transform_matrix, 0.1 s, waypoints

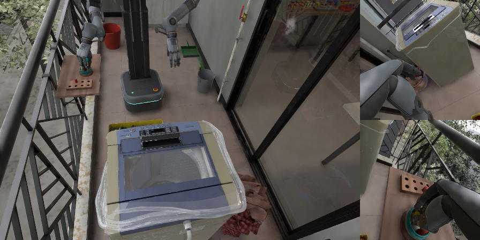R 499 -406 880, 6 -4 -100, 81 -59 7, 10, tips 16 33 123, 25 60 125, 6 59 124, -14 43 56. L 620 116 946, 0 0 -100, -100 0 0, 96, tips 17 13 122, 29 -106 123, 6 -107 125, -18 -107 121. Base. Camera 1742 -236 1770, -58 25 -77, 29 95 9
right matrix: 0.587 0.808 0.060 0.499 0.810 -0.586 -0.036 -0.406 0.006 0.069 -0.998 0.880; gripper: 0.010; thumb: 0.016 0.033 0.123; index: 0.025 0.060 0.125; middle: 0.006 0.059 0.124; ring: -0.014 0.043 0.056
left matrix: 0.001 -1.000 0.000 0.620 -1.000 -0.001 0.000 0.116 0.000 0.000 -1.000 0.946; gripper: 0.096; thumb: 0.017 0.013 0.122; index: 0.029 -0.106 0.123; middle: 0.006 -0.107 0.125; ring: -0.018 -0.107 0.121
base: 0.000 0.000 0.000

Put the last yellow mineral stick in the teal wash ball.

right matrix: 0.584 0.809 0.059 0.499 0.812 -0.583 -0.040 -0.406 0.002 0.071 -0.997 0.881; gripper: 0.015; thumb: 0.016 0.030 0.123; index: 0.025 0.063 0.125; middle: 0.006 0.062 0.124; ring: -0.013 0.042 0.057
left matrix: 0.001 -1.000 0.000 0.620 -1.000 -0.001 0.000 0.115 0.000 0.000 -1.000 0.946
